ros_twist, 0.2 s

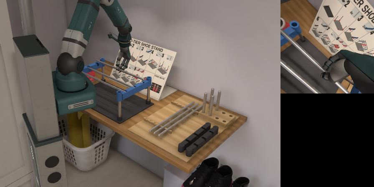R 411 263 182, -57 -20 -80, 75 27 -60, 7, tips 15 36 124, 24 58 125, 6 58 125. Base. Camera -290 -1240 929, 43 76 -48, 88 -48 2

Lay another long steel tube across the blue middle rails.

twist: {linear: {x: 0.004, y: 0.009, z: -0.017}, angular: {x: 0.00, y: 0.00, z: 0.04}}
gripper: {position: 0.000}
thumb: {thumb_x: 0.000, thumb_y: 0.000, thumb_z: 0.000}
index: {index_x: 0.000, index_y: 0.000, index_z: 0.000}
middle: {middle_x: 0.000, middle_y: 0.000, middle_z: 0.000}
cmd_vel: {linear: {x: 0.000, y: 0.000}, angular: {z: 0.00}}
